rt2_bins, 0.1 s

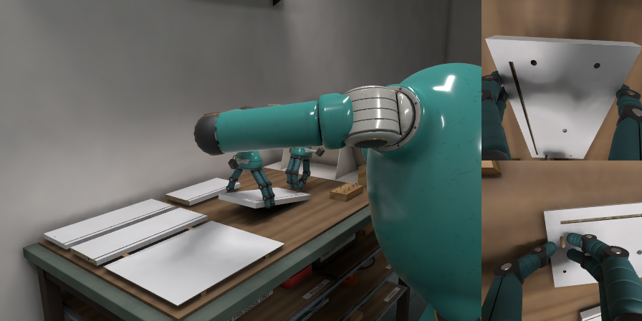R 507 -100 55, -5 25 -97, -9 96 26, 12, tips 0 -15 145, 12 14 146, -12 14 146. L 504 128 68, 0 1 -100, 99 12 0, 126, tips 0 78 144, 12 -77 145, -12 -76 145. Base. Camera -387 979 480, 71 -66 -24, -68 -73 -3

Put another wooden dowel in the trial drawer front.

0 128 127 134 128 128 128 228 128 128 128 128 128 128 128 128 128 128 128 128 128 128 128 7 128 128 128 128 128 128 128 128 128 128 128 128
